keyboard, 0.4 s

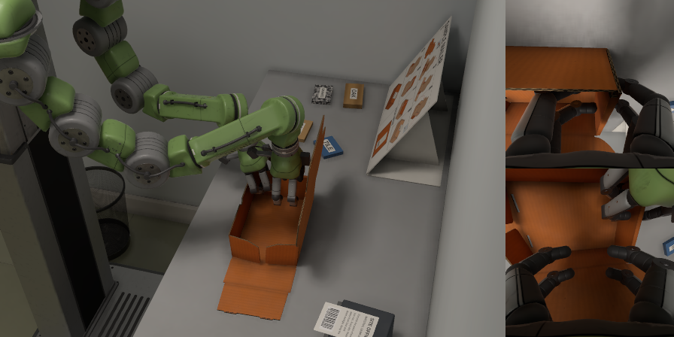R 41 1141 1254, 7 99 15, 22 -16 96, 47, tips 19 -32 132, 18 31 131, -18 31 131, -18 -31 131. L -5 1216 1343, 35 93 -8, 24 0 97, 14, tips 18 33 138, 18 3 125, -18 3 124, -18 35 145. Base. Camera 1253, -3 65 76, 100 4 0

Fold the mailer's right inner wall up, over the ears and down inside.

R> a38 r4 s85 i1 x1 index 0 -1 0 middle 0 -1 0 ring 0 1 -1 L> r52 s20 i2 j8 z45 thumb 0 4 2 index 0 -30 8 middle 0 -30 9 ring 0 6 0
